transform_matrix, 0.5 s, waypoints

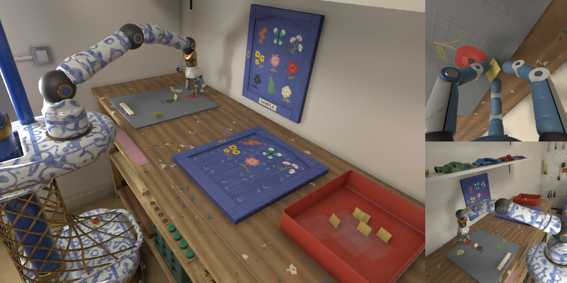R 724 158 32, 21 1 -98, 98 -2 21, 24, tips 0 -20 147, 17 10 147, -17 10 147. Base. Camera -40 -1026 593, 51 68 -53, 81 -58 3
matrix: 0.020 0.978 0.206 0.724 1.000 -0.022 0.008 0.158 0.012 0.206 -0.978 0.032; gripper: 0.024; thumb: 0.000 -0.020 0.147; index: 0.017 0.010 0.147; middle: -0.017 0.010 0.147
base: 0.000 0.000 0.000

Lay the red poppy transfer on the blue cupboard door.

matrix: 0.020 0.978 0.207 0.720 1.000 -0.022 0.008 0.159 0.012 0.206 -0.978 0.031; gripper: 0.006; thumb: 0.000 -0.011 0.147; index: 0.009 0.005 0.147; middle: -0.009 0.005 0.147
